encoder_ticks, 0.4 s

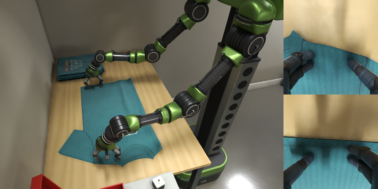R joints 10 37 59 13 -57 159, 742 -312 838, 0 0 -100, -99 -14 0, 62, tips 0 -40 145, 12 39 146, -12 39 146. L joints 8 36 61 12 -58 161, 738 298 838, 0 0 -100, 99 -14 0, 63, tips 0 40 146, 12 -39 147, -12 -39 147. Torso joints 602. Base. Camera 742 881 1716, -22 -74 -64, -96 28 1
2159,2466,2716,2200,1395,3858,62,0,-40,145,12,39,146,-12,39,146,2144,2454,2738,2188,1385,3878,63,0,40,146,12,-39,147,-12,-39,147,602,0,0,2048

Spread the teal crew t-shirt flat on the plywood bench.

2159,2463,2720,2202,1396,3855,60,0,-38,145,12,37,147,-12,37,147,2144,2449,2741,2189,1387,3877,59,0,37,146,12,-36,147,-12,-36,146,601,0,0,2048
